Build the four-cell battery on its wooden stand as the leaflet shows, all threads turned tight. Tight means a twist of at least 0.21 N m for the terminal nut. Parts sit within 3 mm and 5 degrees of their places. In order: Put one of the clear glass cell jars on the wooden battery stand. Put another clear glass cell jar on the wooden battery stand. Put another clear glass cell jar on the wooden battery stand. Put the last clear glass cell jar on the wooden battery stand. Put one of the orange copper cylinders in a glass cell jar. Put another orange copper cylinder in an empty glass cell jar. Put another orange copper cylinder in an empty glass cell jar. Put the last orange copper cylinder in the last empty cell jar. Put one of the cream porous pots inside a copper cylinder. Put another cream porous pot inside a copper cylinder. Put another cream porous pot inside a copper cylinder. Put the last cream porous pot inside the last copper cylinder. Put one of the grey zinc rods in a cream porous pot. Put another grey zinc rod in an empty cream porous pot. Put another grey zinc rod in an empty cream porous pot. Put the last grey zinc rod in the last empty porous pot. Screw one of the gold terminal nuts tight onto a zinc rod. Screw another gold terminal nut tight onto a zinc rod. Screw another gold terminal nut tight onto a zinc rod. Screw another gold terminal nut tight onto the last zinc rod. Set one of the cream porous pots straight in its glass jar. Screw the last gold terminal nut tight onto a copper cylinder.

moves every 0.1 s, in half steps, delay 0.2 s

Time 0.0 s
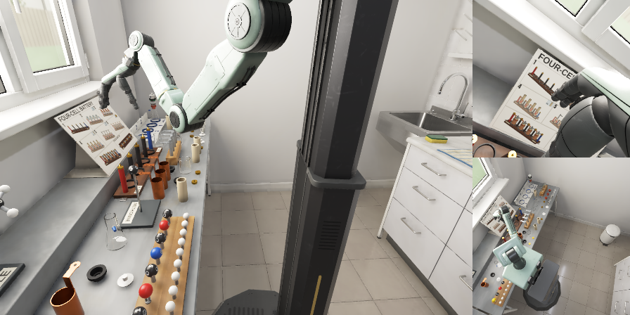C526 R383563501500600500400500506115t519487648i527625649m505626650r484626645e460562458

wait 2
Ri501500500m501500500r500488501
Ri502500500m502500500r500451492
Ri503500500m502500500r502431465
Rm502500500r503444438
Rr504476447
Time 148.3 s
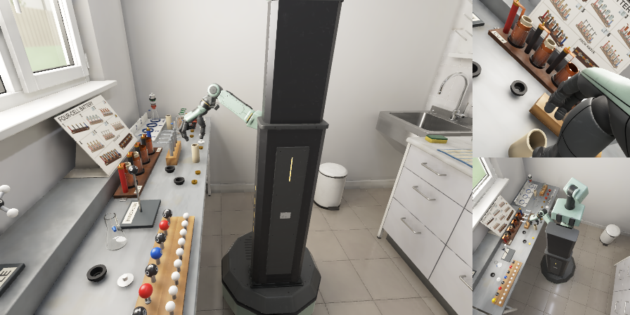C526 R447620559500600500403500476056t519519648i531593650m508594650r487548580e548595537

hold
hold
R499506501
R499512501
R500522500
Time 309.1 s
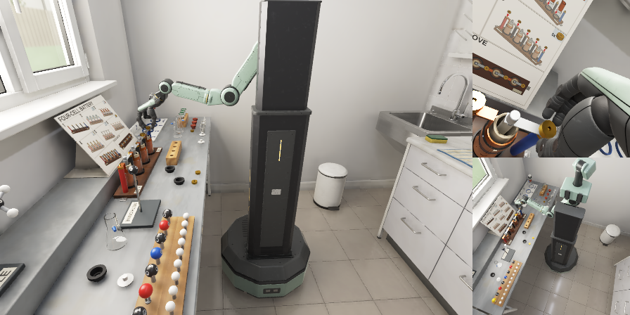C526 R376616591495600501400495507031t519531648i531581650m508581650r487548579e494570586

R500498503499450501500t500504500i500496500m500495500
R500500500500460500500
R500498500499476499500t500504500i500496500m500495500
Rt500504500i500496500m500495500
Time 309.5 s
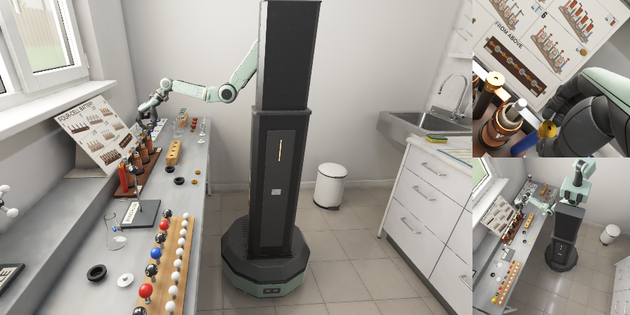C526 R376616592495600500405495469024t519534648i531578650m508577650r487548579e490567591

R500500500500512500500t500504500i500496500m500499500
R501500499500530500500t500502500i500499500m500498499
R501500499500542500500t502513496i499495498m500493497r500500498
R501500499500548500500t503521493i498491497m499488495r500500496
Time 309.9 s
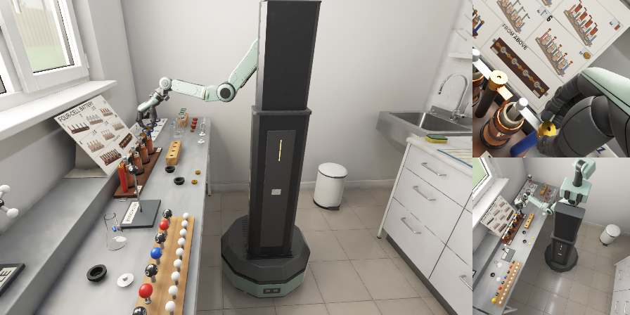C526 R376616592496600499403495476021t519536649i531575650m508576651r487548579e491567591

R501500499500548500500t504524492i498490496m499486494
R500500500501548501500t505521493i498490497r500500497
R500498500501550501500r500500497
R500498500500552500500t506523492i498490497m500485494r500500497
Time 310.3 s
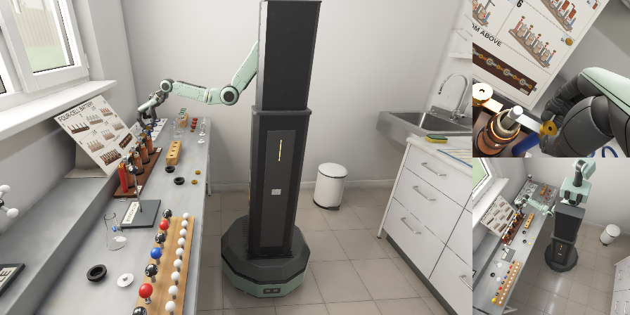C526 R376616591495600500401495512018t517538648i531574649m507576650r487549575e494570585

R499498499500552500500t506520494i498491497m500487495r500501497
R499498499501550499500t507523493i498490497m499485494r500501497
R500498500501546499500t510526491i498489496m499483493r500501497
R500498500501540501500t511527490i498487496r500501497
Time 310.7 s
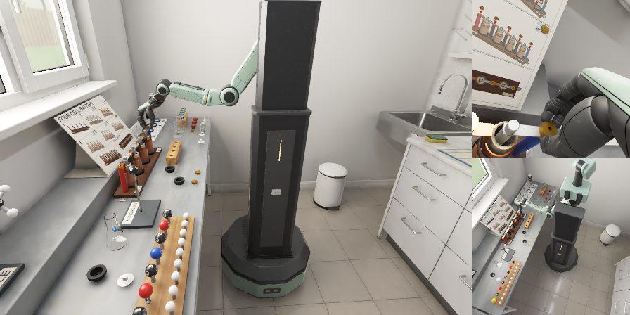C526 R376616591496600502413495549017t514538648i531574649m508575650r487549571e492569580

R500498497501524501500t512527490i497486495m500486493
R499498496500508500500r500501498
Rt513527490r500501499
hold
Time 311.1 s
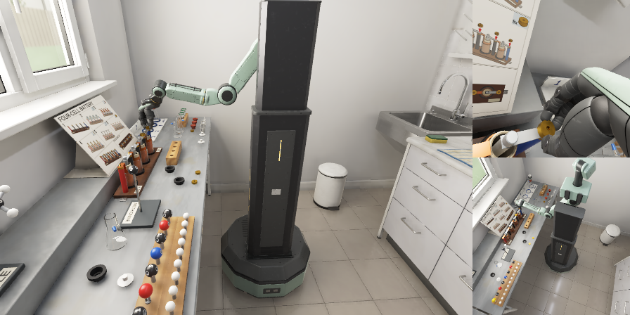C526 R376616592496600504423495564016t514539648i531574650m508573649r487551568e490567578

Rt512523492i497488496m499489495
Rt505510497i499495498m500495498
Rt500499500i501500500m501500500
Ri500501500m500501500
Rt501500500
Rt501500500i500501500m500500499
Rt501499500i500502500m500501499
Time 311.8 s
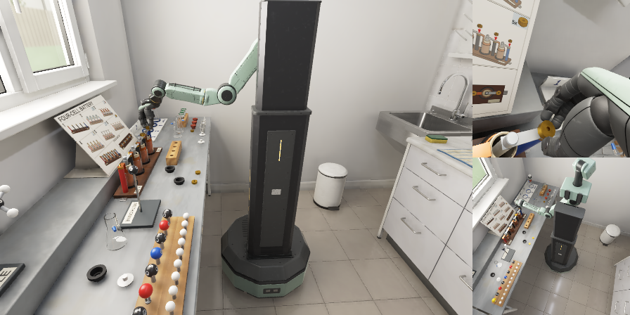C526 R376616592496600504424495564020t513536648i531576650m509575650r487551567e490567578

Rt502495500i500505500m500505499r500499503
Rt505495501m500505500r500499506
Rt505497501i500502500r500497508
Rr500498507
